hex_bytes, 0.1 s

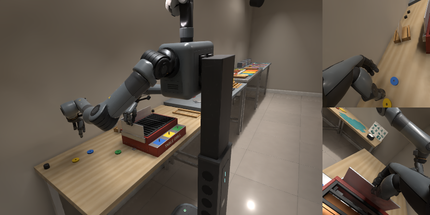R -217 464 1045, -2 100 -5, -56 -6 -83, 0, tips 17 39 123, 24 53 125, 6 52 124, -14 43 56. L -520 487 991, 0 100 0, 32 0 -95, 52, tips 17 -12 124, 27 -81 125, 6 -81 124, -13 -40 66. Base. Camera 656, -2 33 94, 100 6 0

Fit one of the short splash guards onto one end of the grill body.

8007FD824800800800FFF800800800800800800800800800800800800800800800800800800741800800800800800800800800800800800800800800800
